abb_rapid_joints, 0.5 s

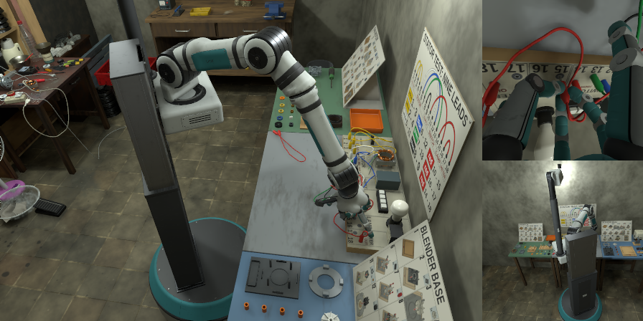R joints 51 65 84 44 30 -109, 518 -420 64, 36 12 -93, 87 32 38, 7, tips 0 -8 142, 89 -29 145, 10 9 144, -9 9 144, -89 -28 145. Torso joints 840. Base. Camera -13 -1097 1017, 17 74 -66, 96 -28 -7
MoveAbsJ [50.7,64.7,84.0,44.1,30.3,-108.9], vmax, fine, tool0;
g_MoveTo 7.3;
Set_thumb [0.0,-8.1,142.2];
Set_index [89.5,-29.1,145.4];
Set_middle [9.8,9.5,143.9];
Set_ring [-9.5,9.2,143.8];
Set_little [-88.8,-28.5,145.2];
Set_torso [840.1];
Set_base [0.0,0.0,0.0];

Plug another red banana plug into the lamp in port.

MoveAbsJ [50.6,65.6,83.4,44.5,30.0,-109.3], vmax, fine, tool0;
g_MoveTo 5.2;
Set_thumb [0.0,12.4,126.0];
Set_index [89.2,-28.9,145.5];
Set_middle [-6.1,-7.5,128.0];
Set_ring [5.6,-7.7,127.9];
Set_little [-88.9,-28.4,145.2];
Set_base [0.1,0.1,0.0];
